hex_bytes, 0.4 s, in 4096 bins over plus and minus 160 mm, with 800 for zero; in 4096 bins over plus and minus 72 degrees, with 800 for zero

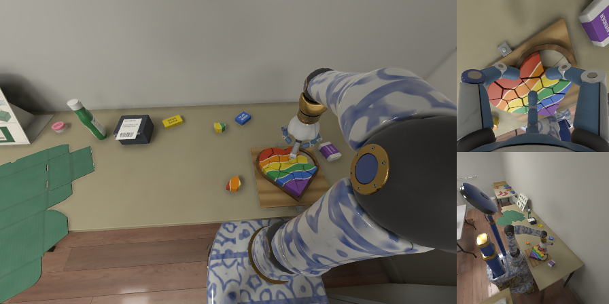R 238 476 364, 9 100 3, 54 -3 -84, 46, tips 0 -31 133, 27 15 133, -27 15 133. Base. Camera 535, 0 81 59, 100 0 0

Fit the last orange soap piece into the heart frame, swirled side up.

4AB7BF71881F7E33AAAA28008008008098037F4800800800800800800
